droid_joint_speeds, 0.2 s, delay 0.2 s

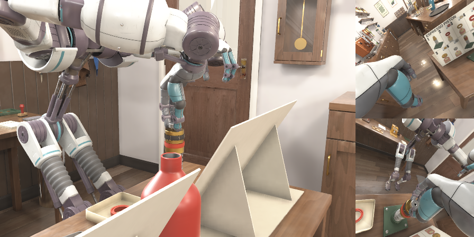R joints 138 47 -115 88 -42 89 69, 680 -250 210, 0 3 -100, -81 59 1, 21, tips 22 37 153, 33 78 154, 8 78 154. L joints 107 57 -59 138 63 -99 71, 585 169 298, 0 0 -100, -100 1 0, 60, tips 21 -18 154, 30 -98 155, 6 -98 154. Torso joints 384. Base. Camera 1177 -997 408, -53 82 -20, 84 55 1

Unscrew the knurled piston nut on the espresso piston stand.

[0.12, -0.28, -0.12, 0.20, -0.68, 0.53, -1.59, 0.95, 0.000, 0.000, 0.000, 0.000, 0.000, 0.000, 0.000, 0.000, 0.000, 0.01, 0.00, 0.01, 0.00, 0.01, 0.00, 0.00, 0.50, 0.000, 0.000, 0.000, 0.000, 0.000, 0.000, 0.000, 0.000, 0.000, -0.004, 0.000, 0.000, 0.00]
